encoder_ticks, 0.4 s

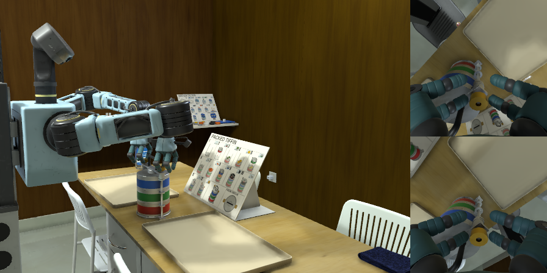R joints 101 30 -96 104 -81 87 27, 437 -65 179, 1 0 -100, -70 -72 0, 30, tips 19 -23 109, 19 23 109, -19 23 109, -19 -23 109. L joints 107 41 -103 114 -79 84 117, 414 116 178, 0 0 -100, 70 72 1, 30, tips 18 23 109, 19 -23 109, -19 -23 109, -19 23 109. Torso joints 628. Base. Camera -167 -1255 524, 54 83 -16, 84 -54 1
3199,2388,952,3229,1124,3036,2357,30,19,-23,109,19,23,109,-19,23,109,-19,-23,109,3268,2510,881,3348,1149,3000,3384,30,18,23,109,19,-23,109,-19,-23,109,-19,23,109,628,0,0,2048

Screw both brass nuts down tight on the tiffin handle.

3199,2388,951,3230,1124,3035,2374,21,19,-18,109,19,18,109,-19,18,109,-19,-18,109,3267,2511,882,3346,1150,3002,3363,21,18,18,109,19,-18,109,-19,-18,109,-19,18,109,628,0,0,2048
